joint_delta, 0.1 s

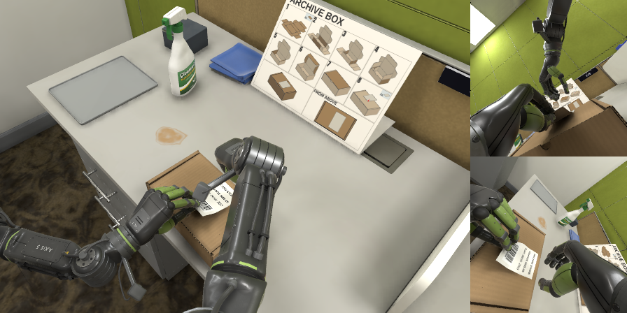R joints 85 29 -87 66 107 -53 -51, 620 -87 142, 20 -1 -98, 21 98 4, 30, tips 15 24 125, 21 70 125, 4 70 125, -12 69 122, -27 72 109. L joints 18 1 -58 93 -77 -59 84, 522 -59 107, 88 -2 -47, -47 -2 -88, 0, tips 15 -42 124, 20 -52 125, 4 -53 124, -13 -47 120, -27 -50 110. Torso joints 357. Base. Camera 291 -443 781, 44 48 -76, 74 -67 1

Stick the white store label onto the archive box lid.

R499501501500501500499500t500500500i500500500m500500500r500501500l500500500 L500500501500502500498500t503483493i500513494m501505497r500500500l500500500 B500500500
